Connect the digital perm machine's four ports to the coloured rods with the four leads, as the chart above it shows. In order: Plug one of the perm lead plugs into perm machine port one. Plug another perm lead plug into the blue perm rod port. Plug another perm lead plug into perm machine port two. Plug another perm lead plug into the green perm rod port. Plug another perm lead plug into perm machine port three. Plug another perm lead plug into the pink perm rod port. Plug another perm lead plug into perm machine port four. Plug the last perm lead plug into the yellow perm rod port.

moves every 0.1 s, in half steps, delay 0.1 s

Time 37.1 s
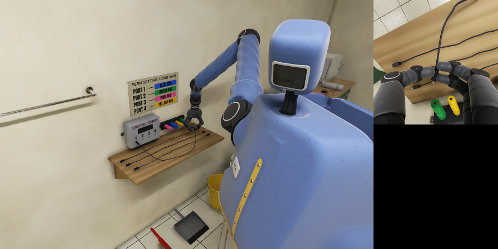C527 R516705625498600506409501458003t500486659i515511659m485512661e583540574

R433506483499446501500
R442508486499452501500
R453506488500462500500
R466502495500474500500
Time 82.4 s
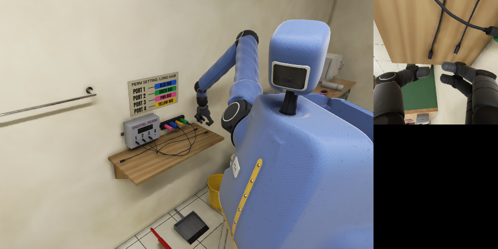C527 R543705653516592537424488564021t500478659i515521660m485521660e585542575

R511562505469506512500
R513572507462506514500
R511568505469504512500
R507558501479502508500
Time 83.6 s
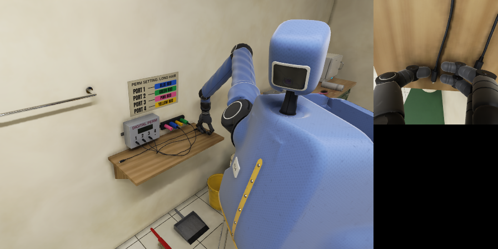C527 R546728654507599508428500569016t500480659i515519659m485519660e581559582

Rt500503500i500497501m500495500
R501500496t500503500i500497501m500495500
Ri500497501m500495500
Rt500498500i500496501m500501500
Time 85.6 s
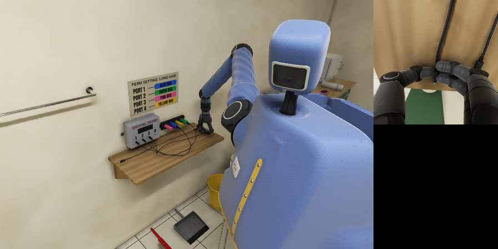C527 R546727654507600507428500569003t500485658i515510659m485513660e582558581

R481454476498480496500
R462444464496466493500
R448430456493454490500
R439424448491446489500
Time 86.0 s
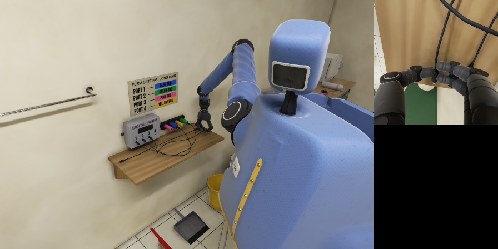C527 R541717648509599507416503555003t500485658i515510659m485513660e579548578

R435422446491442489500e462458488
R434430445493440487500e456462488
R431448445494440486500
R429468444495440487500
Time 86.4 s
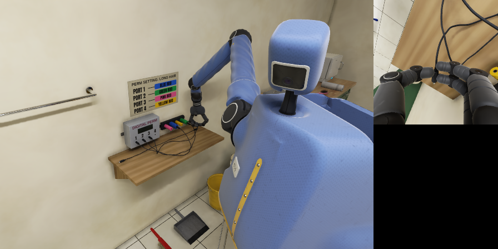C527 R528702637514599508402513515003t500485658i515510659m485513660e571537574

R429484447497440486500
R431498451500442486500
R428512448500442486500
R429520447501442487500
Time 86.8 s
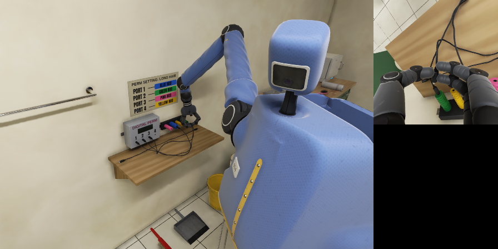C527 R513700627520597514407523472003t500485658i515510659m485513660e559535574

R431522451503442489500
R438520455503446489500
R447518460503454489500
R458514474501466493500
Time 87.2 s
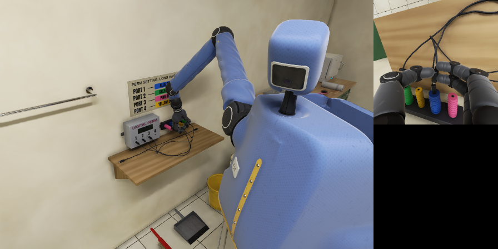C527 R498705617521595523428531438003t500485658i515510659m485513660e548540576

R469510487501478496500
R479506502501490499500
R483502509
R488500510
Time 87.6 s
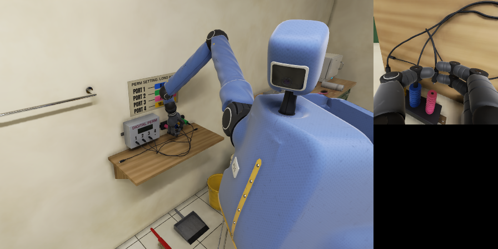C527 R492708616521594527439534429003t500485658i515510659m485513660e544543577

hold
R500498500
hold
hold
hold
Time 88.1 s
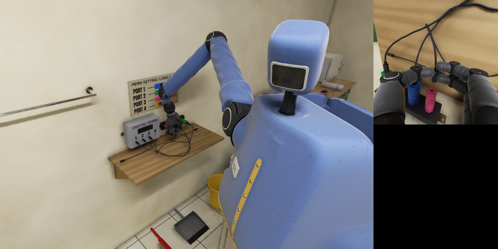C527 R490708617520594527438534429003t500485658i515510659m485513660e544544577

hold
hold
R504496498
hold
R504496498
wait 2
R492496509501502501500
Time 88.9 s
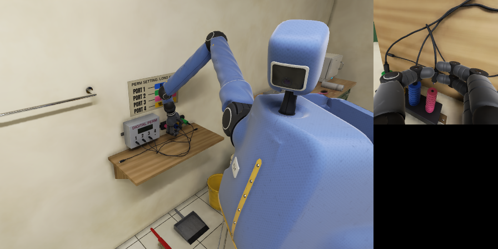C527 R491708617520594527438534429003t500485658i515510659m485513660e544544577

R481496517501506501500
R479496519
R488498513
R492496509503500500500
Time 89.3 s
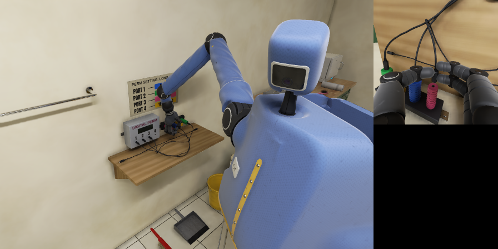C527 R487708621521594527436534431003t500485658i515510659m485513660e543547578

R493496507
R493496507t500514492i500488494
R492496509t500513493i500489494m500489494
R489496512t500514492i500488494m500488493
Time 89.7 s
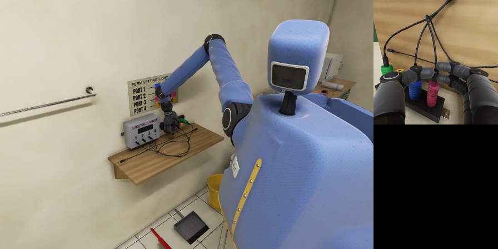C527 R486708622521594528436535431003t500485658i515510660m485513660e542548578

R488496513
hold
hold
hold
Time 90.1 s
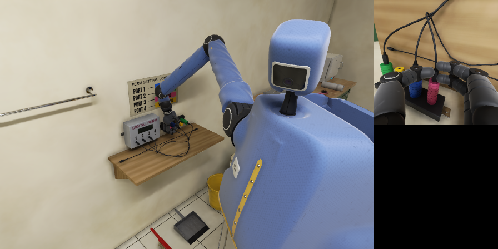C527 R485708623521594528437535431003t500485658i515510660m485513660e541549579

R499496501
R503496497
R504496496
R506496494
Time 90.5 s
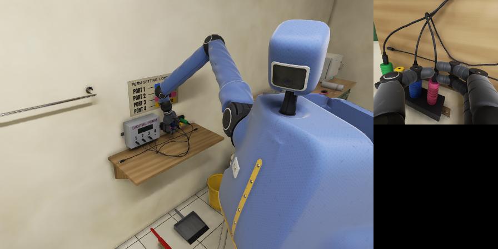C527 R485708623521594528436535431003t500485658i515509660m485513660e541548579

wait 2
Rt500513493i500490494m500490495
Rt500505496i500498497m500497497
Rt500496500i500508499m500505500
Rt500493501i500511500m500508500
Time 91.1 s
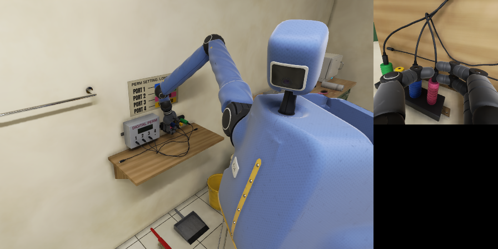C527 R485708623521594528436534431004t500485658i515511660m485513659e542548578

Rt500492501i500511500m500508501
Ri500506501
Rt500498500
Rm500500501
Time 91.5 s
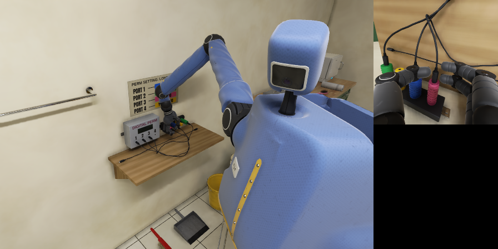C527 R485708623521594528436535431021t500477659i515521660m485521660e542548578

R501486493t500501500m500499500
R502468483
R498452465500496503500
R490446441502486504500
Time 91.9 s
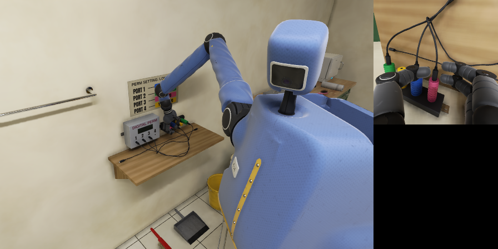C527 R485703619520594528437534430020t500478659i515521660m485520660e544544577

R477452417504472507500
R462470395506456511500
R451484384507446515500
R448488381509444517500
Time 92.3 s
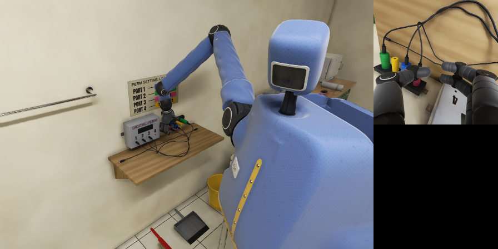C527 R477696599503593536457534416020t500478659i515521660m485520660e548535573

R442490384506442517500
R435494388505440515500
R425500396500440514500
R416506403497440511500
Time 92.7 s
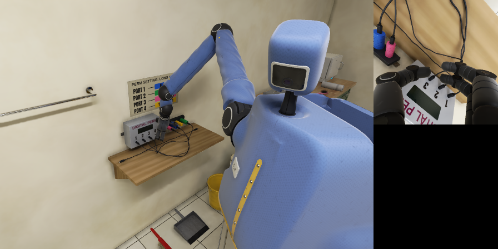C527 R462695576478591536491535407020t500478659i515521660m485520660e550535574

R407510415497438509500
R399514426494438506500
R392518436492440503500
R385522443490440502500
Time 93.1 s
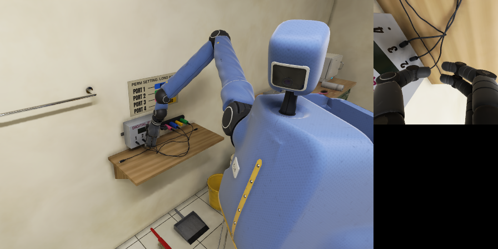C527 R440698560463591519531532411020t500478659i515521660m485520660e547546578

R384524450490440502500
R389524455492444500500
R403520460492452500500
R430514469494464500500
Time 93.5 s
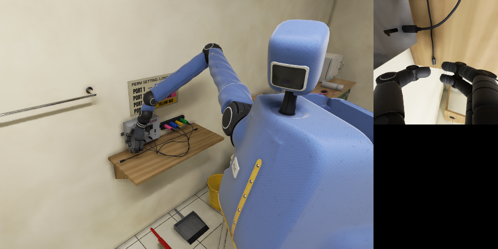C527 R417704550460592498564526428020t500478659i515521660m485520660e538566584

R458506480496478502500
R484500490
hold
R503496497
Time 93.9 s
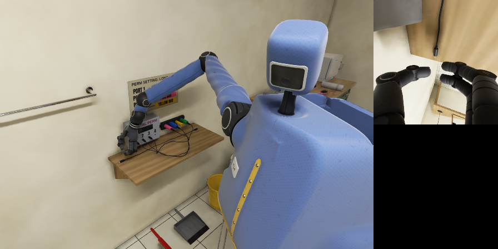C527 R412705547460591492571525434020t500478659i515521660m485520660e536572585

hold
hold
hold
R496516504500500489500
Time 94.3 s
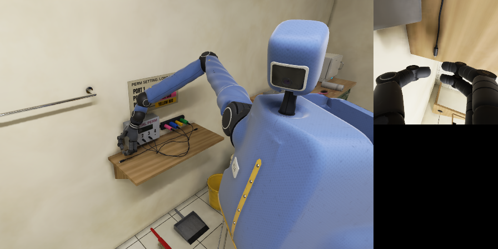C527 R411705547460591492571525434020t500478659i515521660m485520660e536572585

R492534509499502477500
R490542510499504475500
R493536513501504479500
R499532510501504479500
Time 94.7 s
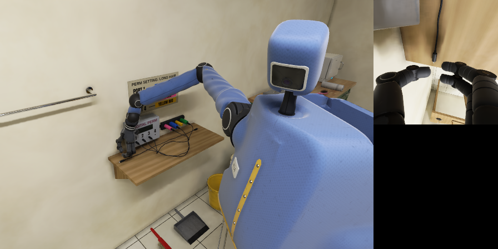C527 R409713550474596492573514433020t500478659i515521660m485520660e530594586

R499530507501504479500
R497534506501504479500
R496546504501502479500
R496552504501502482500
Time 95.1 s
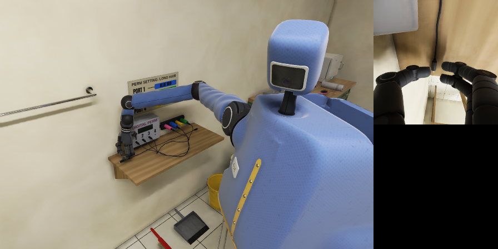C527 R409721552488599491573503431020t500478659i515521660m485520660e523621583

R499544501
R501526499
R504508498
Ri500500501
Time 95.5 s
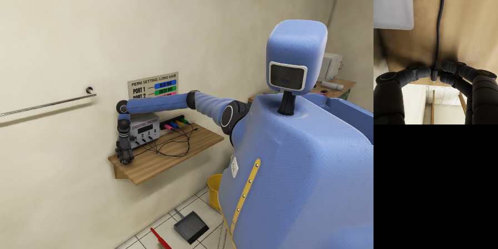C527 R408727552492599492573500431019t500478659i515520659m485520660e519629580

Ri500501502
hold
hold
R501502499500500500500t500505500i500497502m500495500
hold
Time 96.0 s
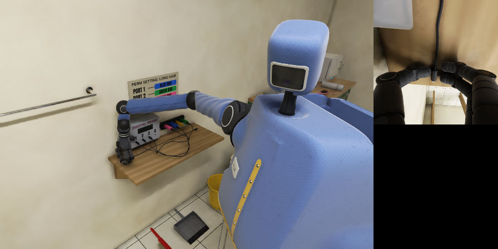C527 R408728552493599492572500431019t500478659i515520659m485520660e519629580

Ri500496501m500495500
Rt500504500i500496501m500495500
Rm500495500
Rt500498500i500497501m500501500
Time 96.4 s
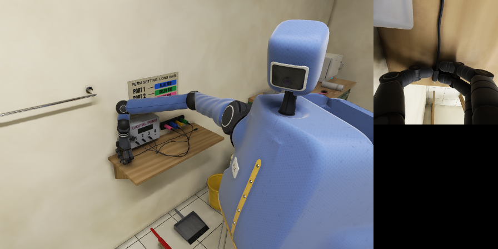C527 R408728552493599492572500431008t500484658i515515659m485515660e519629580

Ri500497501m500501499
Rt500503498i500499500m500496498
Rt500510495i500495498m500491496
Rt500515492i500492496m500487494
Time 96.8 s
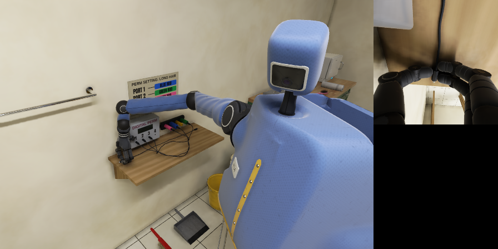C527 R408728552493599492572500431007t500483658i515513658m485514660e519629580

R503500497i500491496m500488494
Rt500513493
Ri500491496m500488494
hold
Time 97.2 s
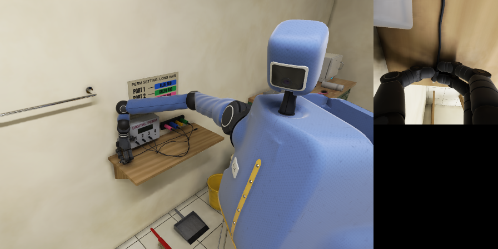C527 R408728552493599492572500431004t500486657i515513658m485512659e519629580

R504496496e497494500
R508484494e499478504
R518470492500504500500e506454511
R535456495499512499500t500509495i500493498m500490496e519430518
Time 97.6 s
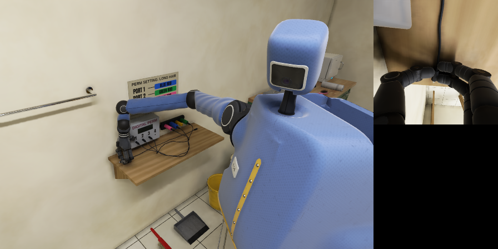C527 R409726551493599492572500431004t500486658i515513658m485513659e520624581

R552446497494522497500t500510494i500493497e532412522
R566436500493530496500t500511493i500491496m500489494
R575428500493534496500t500513492i500490495m500487493
R579426504491536497500t500514492e558364511
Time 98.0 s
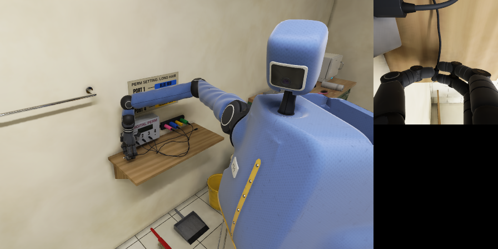C527 R420715551493599491559497419004t500486658i515513659m485512660e529600586

R582428506490538496500i500490495
R582434515487542496500
R584448530487548496500
R582462548486556498500
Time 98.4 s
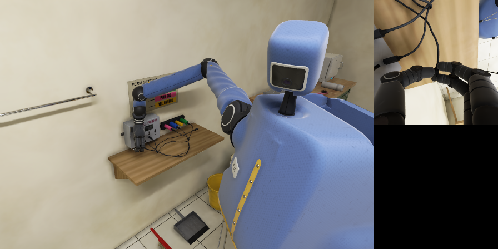C527 R437702553493599487533490406004t500486658i515512659m485512660e544571585

R574484562483560500500e569406483
R565500573483560500500
R559512581484560502500
R554518582485558505500
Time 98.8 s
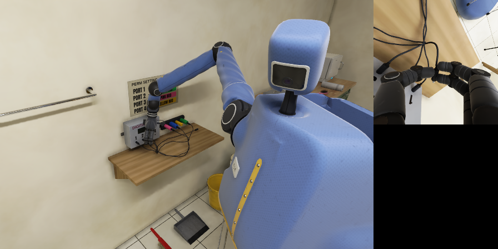C527 R451700567487597481491480403004t500486658i515512659m485512660e558555582

R553520584485558505500
R553518581486558503500
R546516568489550503500
R534512554492538503500
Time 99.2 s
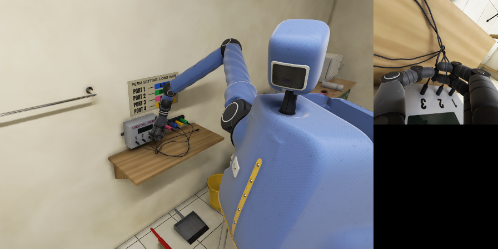C527 R462705584476595478452469418004t500486658i515512659m485512660e569553581

R519510541496526502500
R505506530497514500500
R492504520500506500500t500512493i500491496m500488494
R489504514t500510495i500493497m500490496
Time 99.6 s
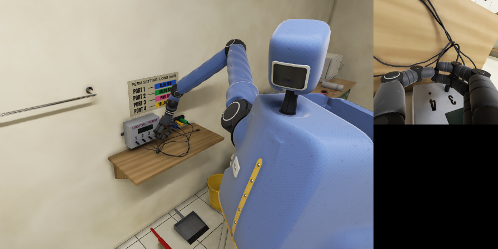C527 R464707593472594479440466428004t500486658i515512659m485512660e571555582

R492500509t500510494
hold
Ri500492496m500489495
hold
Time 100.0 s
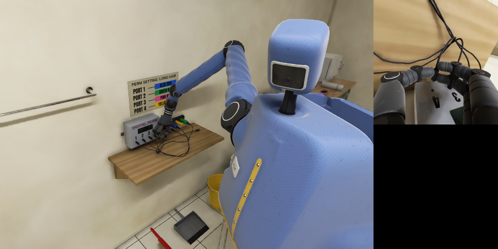C527 R463708594472594479439466428004t500486659i515513659m485512661e570555582

hold
hold
hold
R489498509500496503500
R478496520502492504500
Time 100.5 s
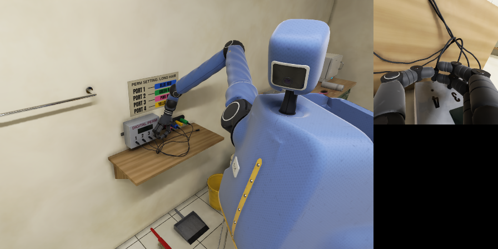C527 R463708594472594480440466428004t500486659i515513659m485512661e569556582

R479496522
R486496514500496500500
R492498509
R492496509
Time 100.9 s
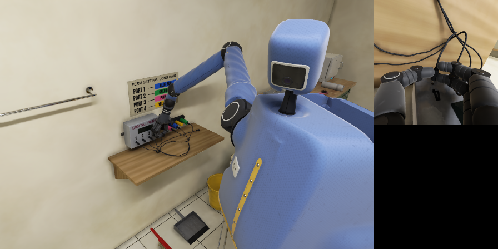C527 R458708599471593478443465425004t500486659i515512659m485512661e566558583

R492496509501500501500
R490496510t500512493i500491496m500488494
R488496510t500514492i500490495m500487493
R486496512t500515490i500489494m500486492
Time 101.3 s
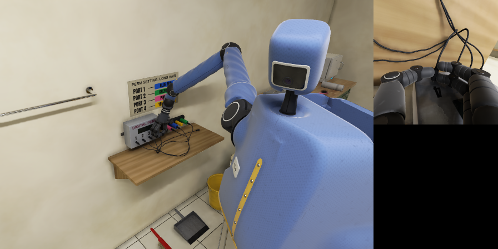C527 R457708600471593479443465425004t500486659i515512659m485512661e565559583

R488496510
Rt500516490m500486492
hold
hold
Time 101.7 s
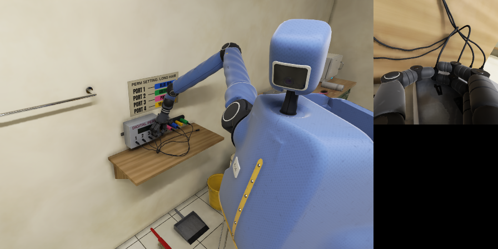C527 R456708601470593480443466425003t500486659i515512659m485512661e566559583

R497496500
R500496497
R503498494
R503498494
hold
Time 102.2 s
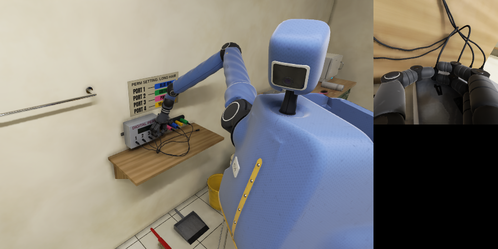C527 R456708601470593480443466425003t500486659i515512659m485512661e566558583

hold
Rt500514491i500491495m500488493
Rt500505495i500498498m500496496
Rt500496499i500506500m500505498
Rt500492500i500509501m500509499
Rt500492501i500510502m500509501
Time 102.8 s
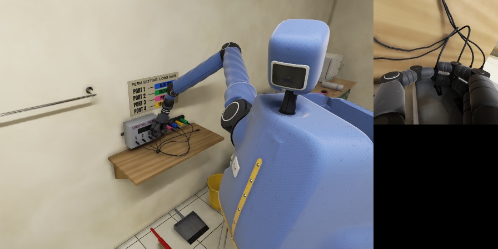C527 R457708601470593480443465425007t500484658i515514658m485514659e566558583

Rt500494500i500506501m500506501
Rt500498500i500502501
hold
R507486498t500501500
